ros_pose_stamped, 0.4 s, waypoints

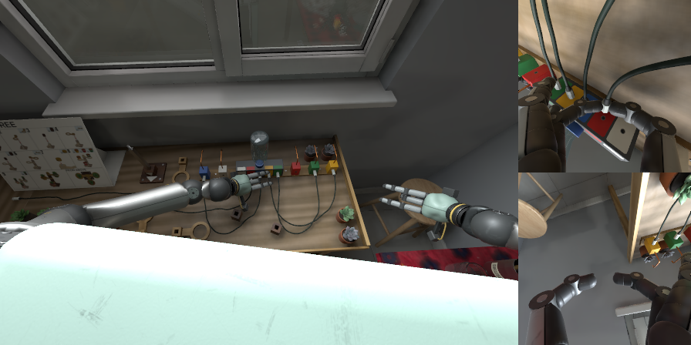R 429 -463 936, 62 12 -77, -3 99 13, 21, tips 0 -20 129, 23 102 129, 0 19 130, -23 103 129. L 479 80 800, 52 -37 -77, -15 85 -51, 7, tips 0 15 129, 23 -77 145, 0 -9 131, -23 -77 146. Base. Camera 118 6 1556, 48 6 -87, 12 -99 0
right_pose: {position: {x: 0.4295, y: -0.4630, z: 0.9362}, orientation: {x: 0.007, y: 0.941, z: 0.066, w: 0.331}}
right_gripper: {position: 0.0213}
right_thumb: {thumb_x: 0.0000, thumb_y: -0.0202, thumb_z: 0.1286}
right_index: {index_x: 0.0230, index_y: 0.1023, index_z: 0.1291}
right_middle: {middle_x: 0.0000, middle_y: 0.0188, middle_z: 0.1303}
right_ring: {ring_x: -0.0230, ring_y: 0.1027, ring_z: 0.1290}
left_pose: {position: {x: 0.4791, y: 0.0796, z: 0.8002}, orientation: {x: -0.144, y: 0.930, z: -0.238, w: 0.242}}
left_gripper: {position: 0.0066}
left_thumb: {thumb_x: 0.0000, thumb_y: 0.0149, thumb_z: 0.1285}
left_index: {index_x: 0.0230, index_y: -0.0771, index_z: 0.1454}
left_middle: {middle_x: 0.0000, middle_y: -0.0095, middle_z: 0.1311}
left_ring: {ring_x: -0.0230, ring_y: -0.0766, ring_z: 0.1455}
base: {forward: 0.0000, left: 0.0000, turn_left: 0.000}

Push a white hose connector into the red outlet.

right_pose: {position: {x: 0.4295, y: -0.4627, z: 0.9364}, orientation: {x: 0.007, y: 0.941, z: 0.067, w: 0.332}}
right_thumb: {thumb_x: 0.0000, thumb_y: -0.0200, thumb_z: 0.1285}
right_index: {index_x: 0.0230, index_y: 0.1015, index_z: 0.1300}
right_middle: {middle_x: 0.0000, middle_y: 0.0191, middle_z: 0.1302}
right_ring: {ring_x: -0.0230, ring_y: 0.1027, ring_z: 0.1292}
left_pose: {position: {x: 0.4842, y: 0.0805, z: 0.8017}, orientation: {x: -0.142, y: 0.930, z: -0.238, w: 0.243}}
left_gripper: {position: 0.0000}
left_thumb: {thumb_x: 0.0000, thumb_y: 0.0059, thumb_z: 0.1234}
left_index: {index_x: 0.0230, index_y: -0.0765, index_z: 0.1453}
left_middle: {middle_x: 0.0000, middle_y: 0.0055, middle_z: 0.1205}
left_ring: {ring_x: -0.0230, ring_y: -0.0768, ring_z: 0.1458}
base: {forward: 0.0000, left: 0.0007, turn_left: 0.000}
